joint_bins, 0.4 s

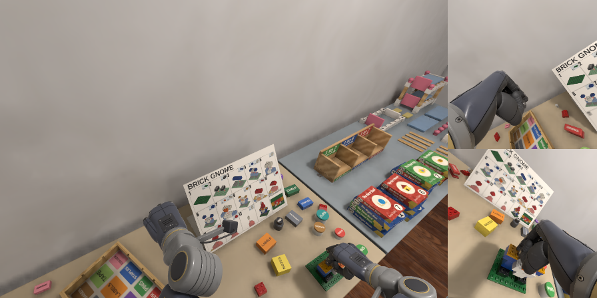R joints 40 1 26 81 55 -82 -94, 356 -398 113, 29 10 -95, 90 32 30, 0, tips 22 44 80, 17 46 124, 6 44 74, -10 40 67, -22 39 60. L joints -91 11 47 113 -63 -85 52, 441 79 334, 39 19 -90, -81 -39 -43, 0, tips 21 -44 81, 18 -47 124, 6 -44 75, -10 -40 66, -23 -38 60. Torso joints 741. Base. Camera 117 -17 851, 75 -12 -65, -15 -99 0

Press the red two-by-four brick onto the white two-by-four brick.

128 127 128 137 127 125 137 0 128 128 128 128 128 129 128 128 128 128 128 128 128 128 128 128 129 128 127 128 129 128 0 128 128 128 128 128 128 128 128 128 128 128 128 128 128 128 128 128 128 128
